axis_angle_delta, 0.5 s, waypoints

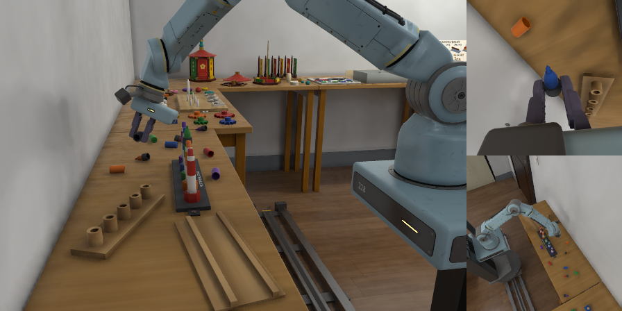R 671 -252 120, 38 4 -92, -86 38 -34, 20. Base. Camera 589 703 361, -15 -94 -30, -99 16 0

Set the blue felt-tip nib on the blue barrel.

position: -3.3 0.0 5.1; rotation: -0.63 -0.04 0.77 39.6; gripper: 0.0
base: 0.0 0.0 0.0
